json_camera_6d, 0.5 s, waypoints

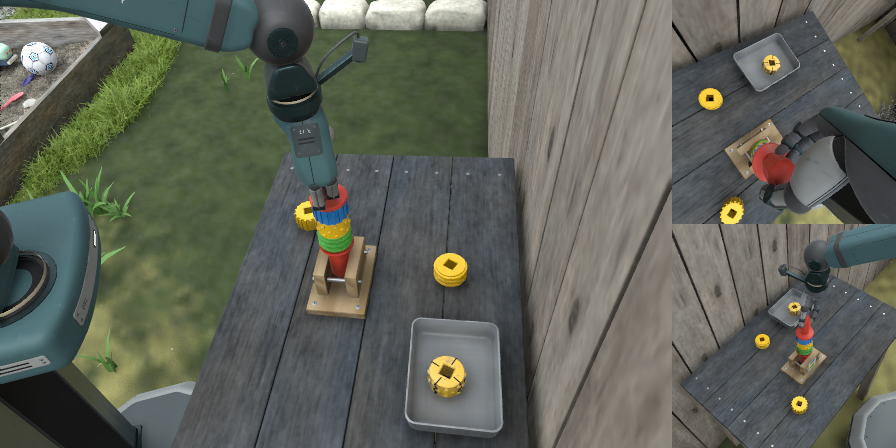R -15 -75 759, 8 11 99, 13 98 -12, 39, tips 15 20 124, 21 72 125, 4 75 124. Camera 1533, -12 -68 -72
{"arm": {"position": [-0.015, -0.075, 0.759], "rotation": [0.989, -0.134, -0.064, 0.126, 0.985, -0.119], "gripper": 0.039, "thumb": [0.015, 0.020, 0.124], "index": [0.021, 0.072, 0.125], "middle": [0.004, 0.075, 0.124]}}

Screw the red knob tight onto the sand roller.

{"arm": {"position": [-0.019, -0.073, 0.759], "rotation": [0.738, 0.419, -0.529, -0.453, 0.889, 0.072], "gripper": 0.024, "thumb": [0.017, 0.052, 0.114], "index": [0.020, 0.054, 0.120], "middle": [0.004, 0.065, 0.122]}}
